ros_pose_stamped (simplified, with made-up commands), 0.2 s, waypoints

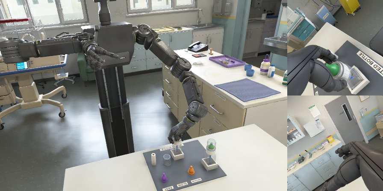R 527 -90 593, 70 65 -29, 70 -71 7, 81, tips 13 -10 103, 18 89 104, 3 90 105, -11 90 102, -24 88 86. L 513 201 111, 0 0 -100, 20 98 0, 40, tips 14 -13 104, 20 -66 105, 5 -66 105, -8 -34 49, -18 -33 44. Base. Camera 1230 -202 780, -85 28 -44, 35 93 -7
right_pose: {position: {x: 0.5274, y: -0.0901, z: 0.5932}, orientation: {x: -0.736, y: -0.324, z: -0.560, w: 0.198}}
right_gripper: {position: 0.0806}
right_thumb: {thumb_x: 0.0125, thumb_y: -0.0104, thumb_z: 0.1033}
right_index: {index_x: 0.0178, index_y: 0.0890, index_z: 0.1043}
right_middle: {middle_x: 0.0033, middle_y: 0.0896, middle_z: 0.1053}
right_ring: {ring_x: -0.0106, ring_y: 0.0899, ring_z: 0.1022}
right_little: {little_x: -0.0237, little_y: 0.0878, little_z: 0.0858}
left_pose: {position: {x: 0.5134, y: 0.2011, z: 0.1109}, orientation: {x: 0.098, y: 0.995, z: -0.001, w: 0.000}}
left_gripper: {position: 0.0401}
left_thumb: {thumb_x: 0.0144, thumb_y: -0.0133, thumb_z: 0.1044}
left_index: {index_x: 0.0200, index_y: -0.0662, index_z: 0.1050}
left_middle: {middle_x: 0.0048, middle_y: -0.0657, middle_z: 0.1050}
left_ring: {ring_x: -0.0081, ring_y: -0.0337, ring_z: 0.0490}
left_little: {little_x: -0.0182, little_y: -0.0329, little_z: 0.0443}
base: {forward: 0.0000, left: 0.0000, turn_left: 0.000}

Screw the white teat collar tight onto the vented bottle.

right_pose: {position: {x: 0.5274, y: -0.0901, z: 0.5932}, orientation: {x: -0.736, y: -0.324, z: -0.561, w: 0.197}}
left_pose: {position: {x: 0.5133, y: 0.2008, z: 0.1110}, orientation: {x: -0.027, y: 1.000, z: -0.001, w: 0.000}}
left_gripper: {position: 0.0472}
left_thumb: {thumb_x: 0.0138, thumb_y: -0.0087, thumb_z: 0.1044}
left_index: {index_x: 0.0200, index_y: -0.0696, index_z: 0.1050}
left_middle: {middle_x: 0.0048, middle_y: -0.0702, middle_z: 0.1050}
left_ring: {ring_x: -0.0081, ring_y: -0.0336, ring_z: 0.0499}
left_little: {little_x: -0.0181, little_y: -0.0329, little_z: 0.0454}
base: {forward: -0.0002, left: -0.0001, turn_left: 0.000}
